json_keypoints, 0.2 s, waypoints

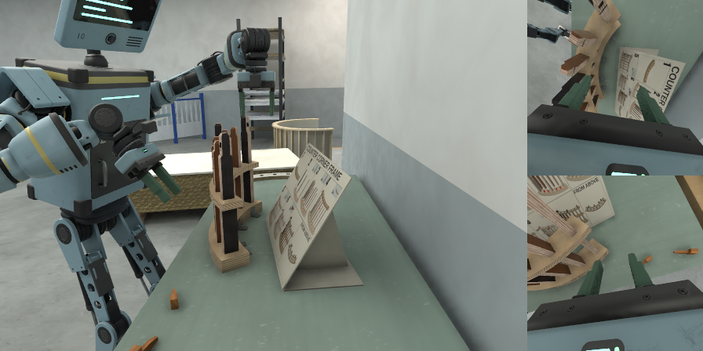R 487 -300 226, 63 11 -77, 17 -99 0, 44. L 559 81 372, 0 0 -100, 96 26 -1, 78. Base. Camera 945 -919 471, -33 90 -27, 94 34 -2
{"right": {"points": [411.2, -312.7, 317.9, 481.8, -268.5, 225.8, 492.5, -331.4, 225.9]}, "left": {"points": [559.3, 81.4, 491.8, 605.8, 93.9, 371.5, 511.6, 68.0, 372.0]}, "base": [0.0, 0.0, 0.000]}

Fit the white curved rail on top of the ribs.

{"right": {"points": [410.0, -312.9, 318.4, 480.7, -268.7, 226.4, 491.3, -331.7, 226.5]}, "left": {"points": [557.7, 81.0, 492.5, 604.5, 93.5, 372.3, 510.2, 67.7, 372.7]}, "base": [17.2, 22.8, 0.000]}
